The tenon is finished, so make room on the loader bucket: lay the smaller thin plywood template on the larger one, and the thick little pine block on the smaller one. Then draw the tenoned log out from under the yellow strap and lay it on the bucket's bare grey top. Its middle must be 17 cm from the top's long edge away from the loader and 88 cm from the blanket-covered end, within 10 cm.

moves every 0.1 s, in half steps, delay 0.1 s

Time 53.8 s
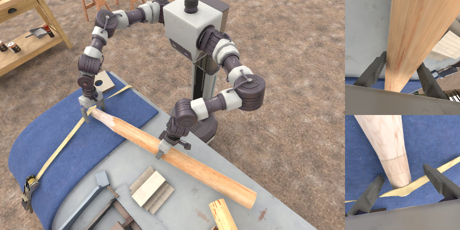C558 R382706377484595474452469418104e414620454 L479704321464593492450474418072e561622347

L590490451e553522508
L590488451
L591490452
R502496508 L590490454
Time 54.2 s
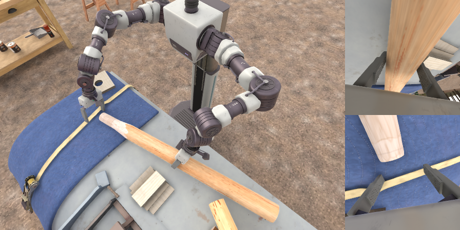C558 R381706377484595474452469418104e414621454 L499704309464593492449473418072e577628350

R507480511 L591492456497498501500
R512458514 L588492461
R520434521 L589494464497500501500
R527420530 L588496466
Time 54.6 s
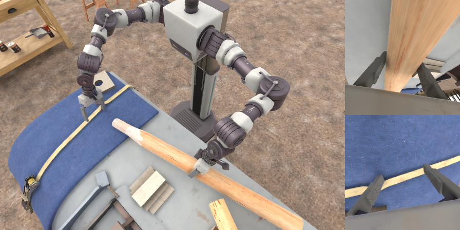C558 R383701378484595473452469418104e414615457 L517705300463593492448473419072e585631352

R533414543 L588498466498500499500
R539418556 L586498465
R544426568e488450556 L576500470498500499500
R545434573 L563504477
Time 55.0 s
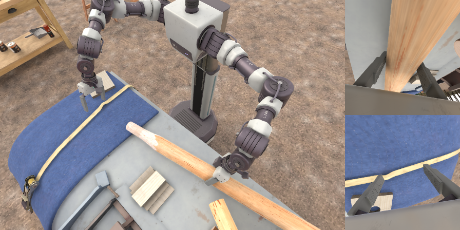C558 R389687385483595473452468418104e412605465 L533707293463593493447473420072e587633353

R537448566 L539508486
R528464551 L517510494
R515482530 L503502502
hold
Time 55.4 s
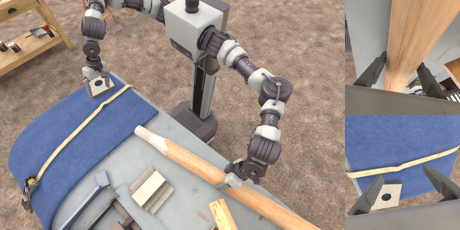C558 R396676396483595473452468418104e410597477 L542710289463593493448473419072e586634353

hold
R501500503
hold
L500502504498502499516
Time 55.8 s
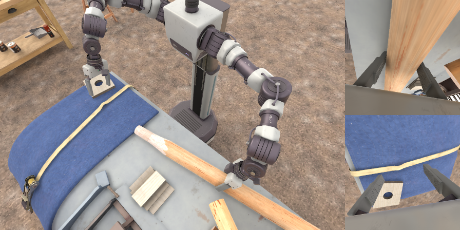C558 R397675397484595473452469418104e410597478 L542710289463593493448473419072e586634353

hold
hold
hold
L502500504
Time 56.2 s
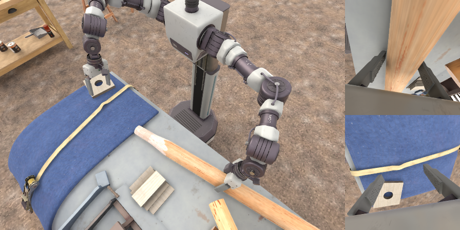C558 R397675398484595473452469418104e410597478 L541711289463593492447472420085e586634353

hold
L501498505
hold
L501488505
